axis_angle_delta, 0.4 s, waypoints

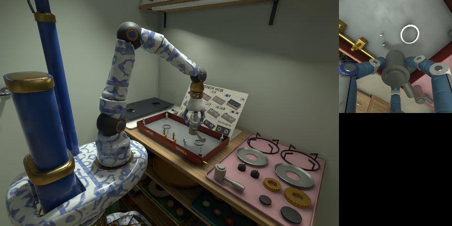R 419 -147 143, 1 -1 -100, 21 -98 1, 38, tips 0 -27 146, 24 14 146, -23 13 146. Base. Camera -228 -590 527, 67 64 -38, 70 -71 4

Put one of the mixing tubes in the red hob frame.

position: 1.6 14.5 0.3; rotation: 0.04 -0.02 -1.00 16.6; gripper: 2.3; thumb: 0.0 1.3 -0.5; index: -1.7 -1.0 -0.8; middle: 1.6 -1.0 -0.8
base: 0.0 0.0 0.0
